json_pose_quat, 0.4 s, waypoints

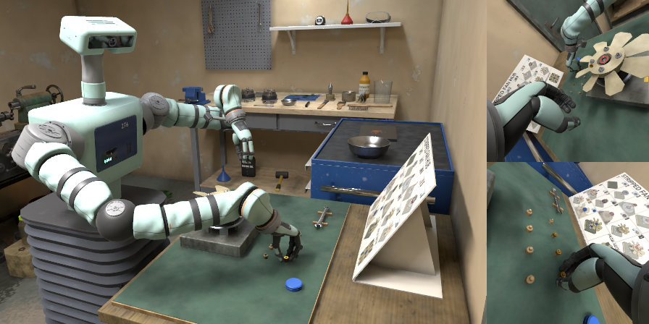R 636 -65 28, 0 0 -100, 71 70 0, 9, tips 13 28 105, 20 49 106, 5 50 106. L 431 172 194, 0 0 -100, -82 57 0, 16, tips 12 -25 104, 20 -53 105, 6 -54 105. Base. Camera 885 -912 583, -37 87 -32, 93 37 -4
{"right": {"position": [0.636, -0.065, 0.028], "rotation": [0.002, 0.385, 0.923, 0.000], "gripper": 0.009, "thumb": [0.013, 0.028, 0.105], "index": [0.020, 0.049, 0.106], "middle": [0.005, 0.050, 0.106]}, "left": {"position": [0.431, 0.172, 0.194], "rotation": [0.001, 0.461, -0.887, -0.001], "gripper": 0.016, "thumb": [0.012, -0.025, 0.104], "index": [0.020, -0.053, 0.105], "middle": [0.006, -0.054, 0.105]}, "base": [0.000, 0.000, 0.000]}

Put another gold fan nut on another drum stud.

{"right": {"gripper": 0.000, "thumb": [0.013, 0.034, 0.105], "index": [0.019, 0.044, 0.105], "middle": [0.005, 0.045, 0.105]}}
